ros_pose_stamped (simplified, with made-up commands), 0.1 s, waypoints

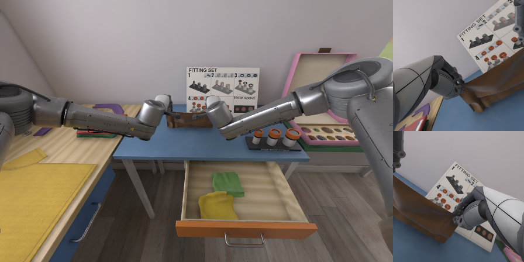R 786 -64 871, 54 0 -84, 84 0 54, 0, tips 18 45 133, 26 58 135, 6 58 134, -12 47 60. L 785 140 877, 54 0 -84, -84 0 -54, 0, tips 18 -44 133, 25 -60 135, 7 -59 134, -11 -46 61. Base. Head 0 38. Camera 143 1 1255, 78 0 -62, 0 -100 0
right_pose: {position: {x: 0.7857, y: -0.0638, z: 0.8711}, orientation: {x: 0.680, y: 0.677, z: 0.197, w: 0.200}}
right_gripper: {position: 0.0000}
right_thumb: {thumb_x: 0.0177, thumb_y: 0.0448, thumb_z: 0.1331}
right_index: {index_x: 0.0261, index_y: 0.0585, index_z: 0.1350}
right_middle: {middle_x: 0.0065, middle_y: 0.0576, middle_z: 0.1344}
right_ring: {ring_x: -0.0116, ring_y: 0.0467, ring_z: 0.0603}
left_pose: {position: {x: 0.7852, y: 0.1404, z: 0.8770}, orientation: {x: -0.677, y: 0.680, z: -0.198, w: 0.200}}
left_gripper: {position: 0.0000}
left_thumb: {thumb_x: 0.0177, thumb_y: -0.0445, thumb_z: 0.1329}
left_index: {index_x: 0.0251, index_y: -0.0599, index_z: 0.1352}
left_middle: {middle_x: 0.0067, middle_y: -0.0586, middle_z: 0.1345}
left_ring: {ring_x: -0.0109, ring_y: -0.0462, ring_z: 0.0607}
base: {forward: 0.0000, left: 0.0000, turn_left: 0.000}
head: {pan: 0.001, tilt: 0.663}

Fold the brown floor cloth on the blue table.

right_pose: {position: {x: 0.7457, y: -0.0639, z: 0.8511}, orientation: {x: 0.681, y: 0.677, z: 0.197, w: 0.199}}
right_thumb: {thumb_x: 0.0177, thumb_y: 0.0530, thumb_z: 0.1302}
right_index: {index_x: 0.0247, index_y: 0.0532, index_z: 0.1330}
right_middle: {middle_x: 0.0060, middle_y: 0.0546, middle_z: 0.1330}
right_ring: {ring_x: -0.0116, ring_y: 0.0467, ring_z: 0.0602}
left_pose: {position: {x: 0.7452, y: 0.1404, z: 0.8570}, orientation: {x: -0.678, y: 0.680, z: -0.197, w: 0.198}}
left_gripper: {position: 0.0003}
left_thumb: {thumb_x: 0.0176, thumb_y: -0.0525, thumb_z: 0.1302}
left_index: {index_x: 0.0242, index_y: -0.0554, index_z: 0.1339}
left_middle: {middle_x: 0.0064, middle_y: -0.0565, middle_z: 0.1329}
left_ring: {ring_x: -0.0109, ring_y: -0.0461, ring_z: 0.0611}
base: {forward: 0.0003, left: -0.0001, turn_left: 0.000}
head: {pan: -0.009, tilt: 0.669}
